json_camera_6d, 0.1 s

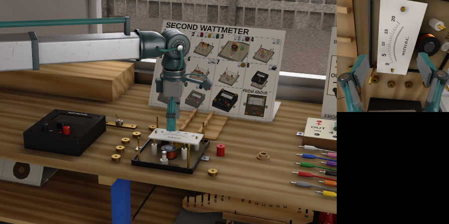R 14 28 1579, -1 93 38, -13 37 -92, 78. Base. Camera 702, 1 -93 -38
{"arm": {"position": [0.014, 0.028, 1.579], "rotation": [0.991, 0.059, -0.117, -0.131, 0.371, -0.919], "gripper": 0.078}, "base": [0.000, 0.000, 0.000]}

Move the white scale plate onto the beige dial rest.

{"arm": {"position": [0.022, 0.060, 1.583], "rotation": [0.954, 0.122, -0.273, -0.299, 0.356, -0.885], "gripper": 0.078}, "base": [0.000, 0.000, 0.000]}
